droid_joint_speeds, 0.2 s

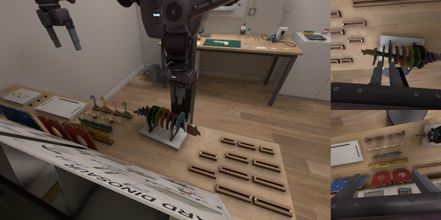R joints -17 134 24 119 -67 35 143, 412 -303 425, 0 0 -100, 0 100 0, 110. L joints 105 42 -115 124 -71 1 -14, 372 148 255, 0 0 -100, -7 -100 0, 14. Torso joints 856. Base. Camera 798 323 586, -68 -36 -64, -43 90 -5

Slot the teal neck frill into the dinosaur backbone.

[0.02, -0.01, 0.00, 0.02, -0.01, 0.00, 0.01, 0.00, 0.37, -0.19, -0.08, -0.13, 0.06, 0.35, 0.04, 0.51, 0.000, 0.000, 0.000, 0.00]
